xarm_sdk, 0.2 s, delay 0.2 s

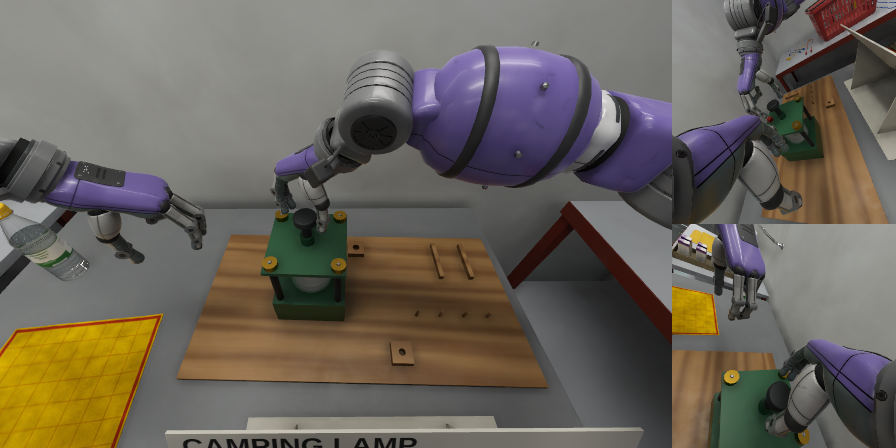R 476 53 987, -3 1 -100, 64 77 -1, 60, tips 15 9 124, 24 84 125, 7 84 125, -10 40 66. L 405 241 993, 0 0 -100, -42 91 0, 61, tips 15 -9 124, 24 -84 125, 7 -85 125, -10 -40 66. Base. Head 0 47. Camera 174 0 1288, 68 0 -73, 0 -100 0
right.set_servo_cartesian([475.8, 52.7, 986.9, -179.2, -1.6, 140.0])
right.set_gripper_position(535)
right.move_thumb(15.2, 8.9, 124.5)
right.move_index(23.7, 84.2, 125.4)
right.move_middle(6.6, 84.4, 125.5)
right.move_ring(-9.8, 40.2, 65.6)
left.set_servo_cartesian([404.6, 241.3, 993.0, 179.9, 0.1, -155.1])
left.set_gripper_position(537)
left.move_thumb(14.7, -8.9, 124.1)
left.move_index(23.6, -84.5, 125.2)
left.move_middle(6.5, -84.6, 125.4)
left.move_ring(-10.4, -39.9, 66.2)
base.move(0.0, 0.0, 0.0)
head.move(0.1, 47.0)

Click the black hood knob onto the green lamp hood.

right.set_servo_cartesian([476.8, 20.3, 1013.3, -179.5, -1.2, 142.5])
right.set_gripper_position(536)
right.move_thumb(15.4, 8.4, 124.5)
right.move_index(23.6, 84.4, 125.4)
right.move_middle(6.6, 84.6, 125.5)
right.move_ring(-9.8, 40.3, 65.2)
left.set_gripper_position(536)
left.move_thumb(15.1, -9.6, 124.2)
left.move_middle(6.4, -85.4, 124.6)
left.move_ring(-10.4, -39.8, 66.2)
